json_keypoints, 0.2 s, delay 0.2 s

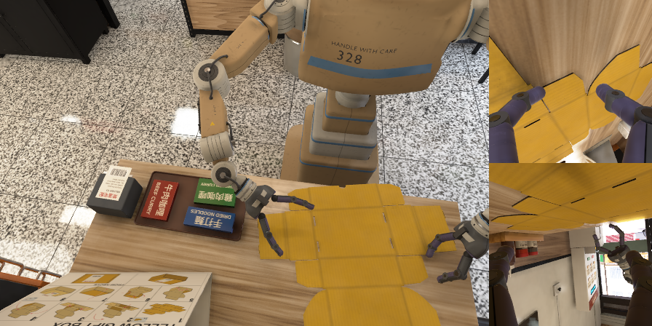R 602 -165 94, 36 84 -41, -89 45 13, 126, tips 0 -74 146, 0 74 147. L 624 205 41, 43 -34 -84, 90 8 43, 59, tips 0 38 146, 0 -37 147. Base. Camera 866 -184 882, -48 -16 -86, -19 98 -8
{"right": {"points": [558.2, -265.5, 142.3, 666.6, -197.7, 84.2, 537.3, -132.3, 102.8], "thumb": [0.0, -74.4, 146.1], "index": [0.0, 73.8, 146.8]}, "left": {"points": [572.8, 245.8, 141.5, 659.5, 207.7, 58.1, 588.7, 201.7, 24.3], "thumb": [0.0, 37.9, 146.1], "index": [0.0, -37.4, 146.7]}, "base": [0.0, 0.0, 0.000]}

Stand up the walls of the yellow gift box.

{"right": {"points": [575.2, -224.8, 129.1, 679.5, -172.2, 51.1, 553.1, -100.7, 66.9], "thumb": [0.0, -75.0, 146.1], "index": [0.0, 74.3, 146.6]}, "left": {"points": [572.8, 246.1, 141.6, 659.8, 207.9, 58.2, 588.4, 201.9, 24.2], "thumb": [0.0, 37.8, 146.2], "index": [0.0, -38.2, 146.9]}}
